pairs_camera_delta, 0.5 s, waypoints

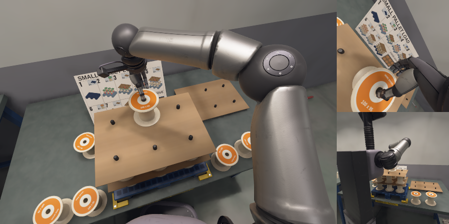R -92 -69 528, 20 80 57, -24 -52 82, 60, tips 13 -3 104, 18 71 106, 4 70 105, -11 68 102. Base. Camera 756, 0 -57 -82

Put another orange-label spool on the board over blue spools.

position x=+0 y=-4 z=-6 rotation rx=+0.0 ry=+0.0 rz=+0.0 grip=-9 thumb thumb_x=-1 thumb_y=+10 thumb_z=+1 index index_x=+0 index_y=+1 index_z=+0 middle middle_x=+0 middle_y=+1 middle_z=+0 ring ring_x=+0 ring_y=+4 ring_z=+0 | base forward=+0 left=+0 turn_left=+0.0
